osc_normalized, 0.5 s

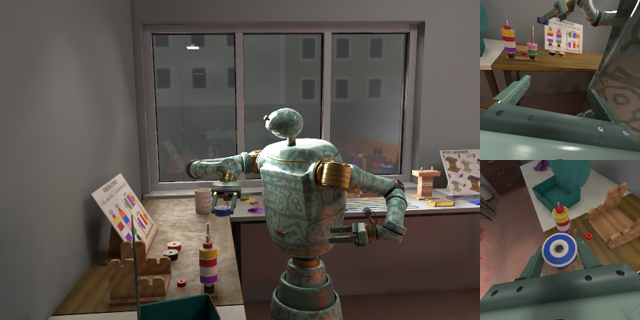R 485 59 1048, 56 57 -60, 71 -70 0, 59. L 148 285 943, 62 -77 -15, -78 -63 -4, 110. Base. Camera 1172 1167 1419, -56 -81 -14, -82 57 -2

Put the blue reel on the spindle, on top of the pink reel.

[0.287, 0.057, -0.017, 0.000, 0.000, 0.000, 0.00, 0.000, 0.000, 0.000, 0.000, 0.000, 0.000, -1.00, 0.000, 0.000, 0.000]
